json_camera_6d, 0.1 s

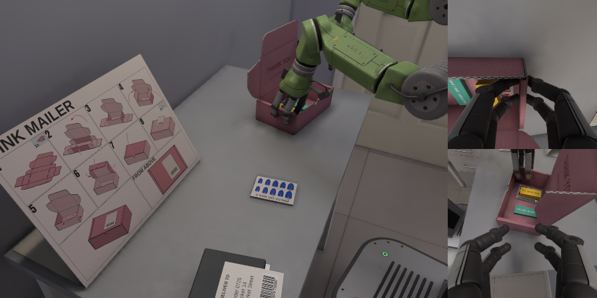R 316 -279 1193, -41 91 5, -87 -40 28, 42, tips 18 -29 147, 18 29 147, -18 29 147, -18 -29 147. L 171 -93 1063, -21 72 66, -64 41 -65, 3, tips 19 9 146, 18 -10 146, -18 -10 146, -18 9 145. Base. Camera 612, 0 -80 -60
{"right": {"position": [0.316, -0.279, 1.193], "rotation": [-0.276, -0.073, -0.958, -0.870, -0.404, 0.282], "gripper": 0.042, "thumb": [0.018, -0.029, 0.147], "index": [0.018, 0.029, 0.147], "middle": [-0.018, 0.029, 0.147], "ring": [-0.018, -0.029, 0.147]}, "left": {"position": [0.171, -0.093, 1.063], "rotation": [0.737, 0.563, -0.374, -0.641, 0.408, -0.650], "gripper": 0.003, "thumb": [0.019, 0.009, 0.146], "index": [0.018, -0.010, 0.146], "middle": [-0.018, -0.010, 0.146], "ring": [-0.018, 0.009, 0.145]}, "base": [0.000, 0.000, 0.000]}

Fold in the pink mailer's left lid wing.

{"right": {"position": [0.330, -0.272, 1.187], "rotation": [-0.181, 0.048, -0.982, -0.925, -0.348, 0.153], "gripper": 0.042, "thumb": [0.018, -0.029, 0.147], "index": [0.018, 0.029, 0.147], "middle": [-0.018, 0.030, 0.147], "ring": [-0.018, -0.029, 0.147]}, "left": {"position": [0.171, -0.089, 1.065], "rotation": [0.737, 0.561, -0.377, -0.642, 0.407, -0.650], "gripper": 0.000, "thumb": [0.019, -0.015, 0.131], "index": [0.018, 0.022, 0.127], "middle": [-0.018, 0.023, 0.126], "ring": [-0.018, -0.025, 0.122]}, "base": [0.000, 0.000, 0.000]}
